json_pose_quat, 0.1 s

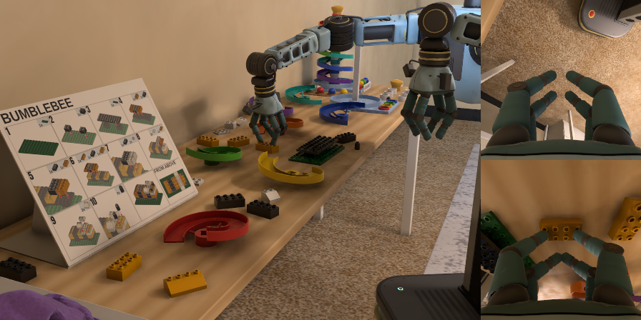R 564 -134 40, -14 -13 -98, 66 -75 0, 34, tips 19 -25 131, 19 25 131, -19 7 126, -19 -5 126. L 308 391 190, -1 0 -100, -97 -26 1, 13, tips 18 15 131, 19 -14 131, -19 -14 131, -19 14 131. Base. Camera 774 1525 492, -7 -95 -30, -100 7 0
{"right": {"position": [0.564, -0.134, 0.040], "rotation": [0.034, 0.932, 0.350, -0.089], "gripper": 0.034, "thumb": [0.019, -0.025, 0.131], "index": [0.019, 0.025, 0.131], "middle": [-0.019, 0.007, 0.126], "ring": [-0.019, -0.005, 0.126]}, "left": {"position": [0.308, 0.391, 0.190], "rotation": [0.002, 0.793, -0.609, -0.004], "gripper": 0.013, "thumb": [0.018, 0.015, 0.131], "index": [0.019, -0.014, 0.131], "middle": [-0.019, -0.014, 0.131], "ring": [-0.019, 0.014, 0.131]}, "base": [0.000, 0.000, 0.000]}

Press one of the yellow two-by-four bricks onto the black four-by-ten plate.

{"right": {"position": [0.561, -0.133, 0.066], "rotation": [0.034, 0.930, 0.354, -0.089], "gripper": 0.019, "thumb": [0.019, -0.012, 0.127], "index": [0.019, 0.006, 0.124], "middle": [-0.019, 0.005, 0.125], "ring": [-0.019, -0.003, 0.125]}, "left": {"rotation": [0.002, 0.793, -0.609, -0.005], "thumb": [0.018, 0.015, 0.132], "index": [0.019, -0.014, 0.130], "ring": [-0.019, 0.015, 0.132]}}
